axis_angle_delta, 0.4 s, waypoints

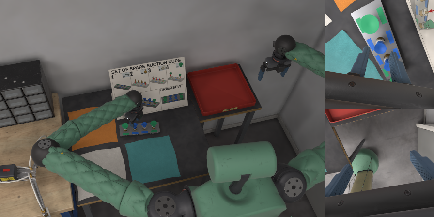R 599 -434 1269, 0 0 -100, 0 -100 0, 110. L 703 222 946, 0 0 -100, 71 -71 0, 37. Base. Camera -329 409 2602, 54 -18 -82, -26 -96 4

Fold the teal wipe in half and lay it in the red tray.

right position: -0.3 2.1 -1.4; rotation: 0.03 0.02 -1.00 3.8
left position: -0.8 0.1 0.0; rotation: 0.02 0.01 -1.00 5.8
base: 0.0 0.0 0.0
